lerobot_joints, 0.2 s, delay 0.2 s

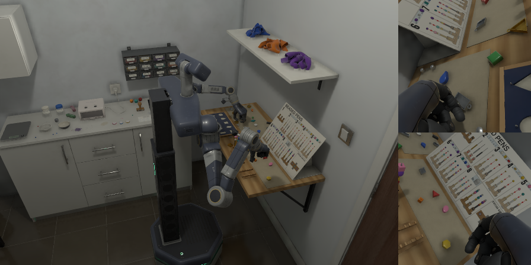R joints 92 63 -49 129 93 -101 -1, 320 -290 1067, 0 0 -100, 87 49 0, 13, tips 17 27 106, 18 66 108, 6 43 74, -10 40 66, -21 39 59. L joints 72 77 -95 81 109 -60 -58, 491 315 893, 0 0 -100, -52 85 0, 11, tips 18 -29 106, 18 -65 108, 6 -43 74, -10 -40 66, -21 -39 59. Torso joints 579. Base. Camera -297 -1358 2062, 23 79 -57, 96 -28 0
{"right_j1.pos": 91.5, "right_j2.pos": 63.0, "right_j3.pos": -48.6, "right_j4.pos": 128.9, "right_j5.pos": 92.6, "right_j6.pos": -100.9, "right_j7.pos": -1.3, "right_grip.pos": 14, "right_thumb_x.pos": 17.0, "right_thumb_y.pos": 26.8, "right_thumb_z.pos": 106.3, "right_index_x.pos": 17.5, "right_index_y.pos": 66.4, "right_index_z.pos": 107.6, "right_middle_x.pos": 6.2, "right_middle_y.pos": 43.2, "right_middle_z.pos": 73.9, "right_ring_x.pos": -9.7, "right_ring_y.pos": 40.3, "right_ring_z.pos": 65.8, "right_little_x.pos": -21.4, "right_little_y.pos": 39.4, "right_little_z.pos": 59.2, "left_j1.pos": 71.9, "left_j2.pos": 76.5, "left_j3.pos": -94.8, "left_j4.pos": 81.1, "left_j5.pos": 108.5, "left_j6.pos": -60.3, "left_j7.pos": -58.3, "left_grip.pos": 11, "left_thumb_x.pos": 17.7, "left_thumb_y.pos": -28.8, "left_thumb_z.pos": 106.5, "left_index_x.pos": 17.8, "left_index_y.pos": -65.2, "left_index_z.pos": 108.2, "left_middle_x.pos": 6.4, "left_middle_y.pos": -43.4, "left_middle_z.pos": 74.1, "left_ring_x.pos": -9.7, "left_ring_y.pos": -40.5, "left_ring_z.pos": 65.9, "left_little_x.pos": -21.3, "left_little_y.pos": -38.9, "left_little_z.pos": 59.2, "t1.pos": 578.8, "forward.pos": 0.0, "left.pos": 0.0, "turn_left.pos": 0.0}

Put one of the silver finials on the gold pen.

{"right_j1.pos": 91.5, "right_j2.pos": 63.0, "right_j3.pos": -48.6, "right_j4.pos": 128.9, "right_j5.pos": 92.6, "right_j6.pos": -100.9, "right_j7.pos": -1.3, "right_grip.pos": 14, "right_thumb_x.pos": 17.0, "right_thumb_y.pos": 26.8, "right_thumb_z.pos": 106.2, "right_index_x.pos": 17.5, "right_index_y.pos": 66.3, "right_index_z.pos": 107.5, "right_middle_x.pos": 6.2, "right_middle_y.pos": 43.6, "right_middle_z.pos": 73.4, "right_ring_x.pos": -9.7, "right_ring_y.pos": 40.3, "right_ring_z.pos": 65.9, "right_little_x.pos": -21.2, "right_little_y.pos": 39.5, "right_little_z.pos": 59.3, "left_j1.pos": 72.0, "left_j2.pos": 73.8, "left_j3.pos": -96.1, "left_j4.pos": 80.5, "left_j5.pos": 106.8, "left_j6.pos": -59.1, "left_j7.pos": -59.9, "left_grip.pos": 11, "left_thumb_x.pos": 17.8, "left_thumb_y.pos": -28.6, "left_thumb_z.pos": 106.4, "left_index_x.pos": 17.8, "left_index_y.pos": -65.2, "left_index_z.pos": 108.1, "left_middle_x.pos": 6.4, "left_middle_y.pos": -43.5, "left_middle_z.pos": 74.3, "left_ring_x.pos": -9.8, "left_ring_y.pos": -40.5, "left_ring_z.pos": 66.0, "left_little_x.pos": -21.1, "left_little_y.pos": -38.9, "left_little_z.pos": 59.2, "t1.pos": 578.8, "forward.pos": 0.0, "left.pos": 0.0, "turn_left.pos": 0.0}
